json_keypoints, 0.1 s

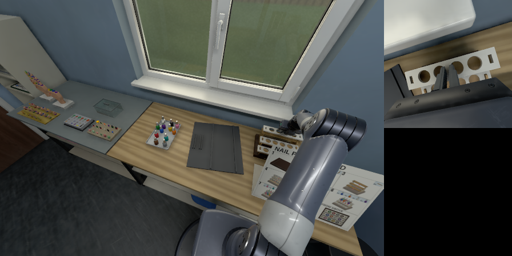R 724 -178 146, 42 -2 -91, -3 -100 0, 9. Base. Camera 16 178 810, 63 22 -75, 32 -95 0
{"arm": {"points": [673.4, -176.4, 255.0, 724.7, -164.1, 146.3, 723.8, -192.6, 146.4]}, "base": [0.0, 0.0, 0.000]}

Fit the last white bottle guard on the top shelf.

{"arm": {"points": [673.8, -176.1, 245.3, 725.2, -168.1, 136.7, 724.5, -188.1, 136.7]}, "base": [-0.1, 0.0, 0.000]}
